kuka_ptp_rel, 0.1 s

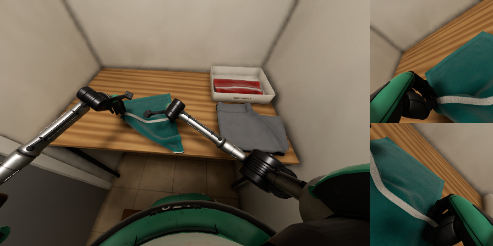R joints 33 10 -48 91 -1 -75 46, 518 -5 16, 5 1 -100, 100 6 5, 24, tips 16 31 123, 21 69 125, 4 70 125, -12 66 122, -27 68 109. L joints 36 48 -41 104 26 -71 51, 539 228 75, 4 1 -100, -99 -16 -4, 0, tips 15 -46 122, 21 -58 126, 5 -55 125, -13 -50 121, -28 -52 109. Torso joints 281. Base. Head -7 49. Camera 101 -31 529, 59 -7 -80, -12 -99 -1

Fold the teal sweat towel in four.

R: GRIP(40.8)
R: SET_middle({middle_x 0.0, middle_y 1.2, middle_z -1.0})
R: SET_ring({ring_x 0.3, ring_y 1.6, ring_z 0.0})
R: SET_little({little_x 0.3, little_y 1.6, little_z 0.0})
L: GRIP(0.1)
